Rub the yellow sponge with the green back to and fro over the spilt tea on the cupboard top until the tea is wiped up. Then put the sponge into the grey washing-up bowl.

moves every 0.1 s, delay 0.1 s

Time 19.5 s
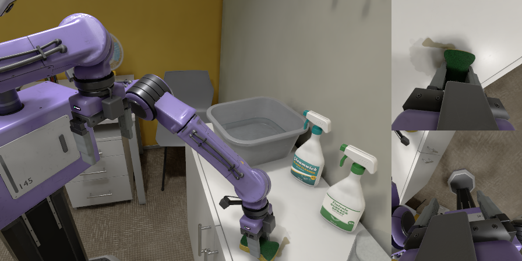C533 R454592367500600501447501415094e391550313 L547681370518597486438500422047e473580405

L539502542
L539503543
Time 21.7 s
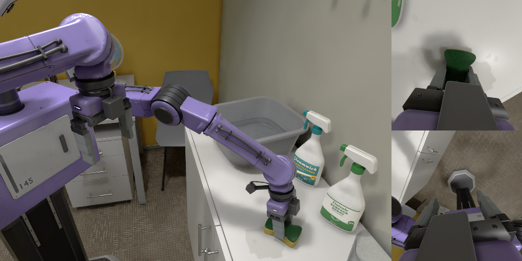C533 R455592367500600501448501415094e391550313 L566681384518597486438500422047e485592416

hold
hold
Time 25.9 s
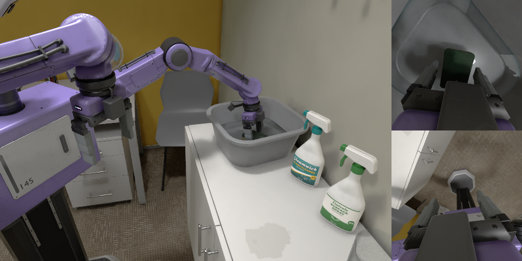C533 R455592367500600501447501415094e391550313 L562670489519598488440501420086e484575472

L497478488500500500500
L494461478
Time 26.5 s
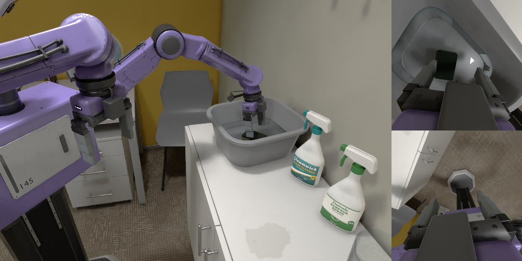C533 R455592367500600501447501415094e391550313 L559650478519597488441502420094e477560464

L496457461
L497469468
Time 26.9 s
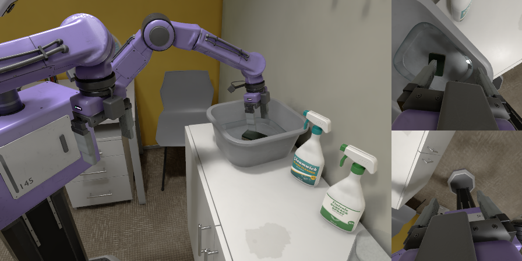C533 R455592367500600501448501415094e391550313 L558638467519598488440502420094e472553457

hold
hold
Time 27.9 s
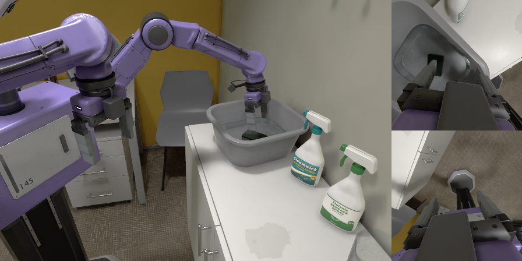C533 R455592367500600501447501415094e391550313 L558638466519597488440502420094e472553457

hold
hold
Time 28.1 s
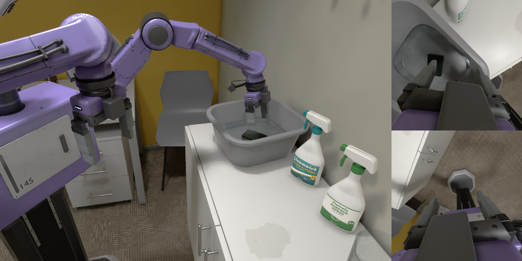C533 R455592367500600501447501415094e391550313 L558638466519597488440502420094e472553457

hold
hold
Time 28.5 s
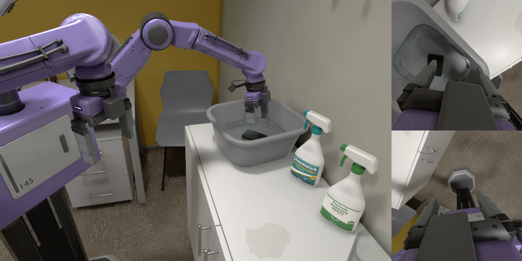C533 R455592367500600501447501415094e391550313 L558638466519597488440502420094e472553457

done
